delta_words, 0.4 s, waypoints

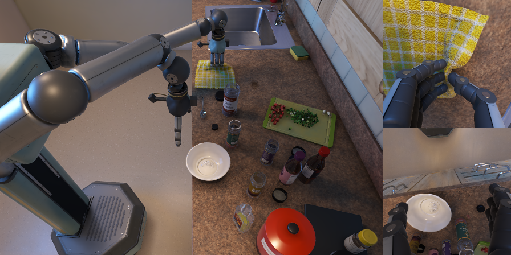R -52 665 550, 0 100 0, 8 0 100, 126, tips 0 -75 145, 23 74 147, 0 74 147, -23 74 147. L 112 776 1043, 3 100 4, 5 -4 100, 2, tips 0 10 145, 23 -10 146, 0 -10 147, -23 -5 145. Camera 828, -2 78 63, 100 2 0

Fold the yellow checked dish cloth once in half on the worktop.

R right 0 tipaway 0 L left 2 up 19 near 40 tipaway 7 tipleft 2 close 2t500499500i500499500m500503499r500498501
